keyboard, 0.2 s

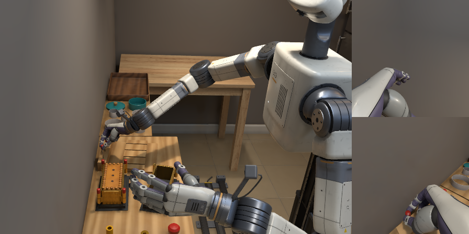R -260 846 1289, -51 78 -37, -59 0 81, 0, tips 15 38 124, 16 59 125, 6 44 68, -10 40 61, -21 39 55. L -12 480 643, -61 -3 79, 78 19 60, 96, tips 15 12 123, 21 -106 124, 4 -106 125, -13 -107 122, -28 -104 102. Base. Camera 953, 3 47 88, 100 -6 0

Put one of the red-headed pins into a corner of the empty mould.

R> d9 r27 s11 q1 j1 middle 0 0 -1 ring 0 0 -1 little 0 1 -1
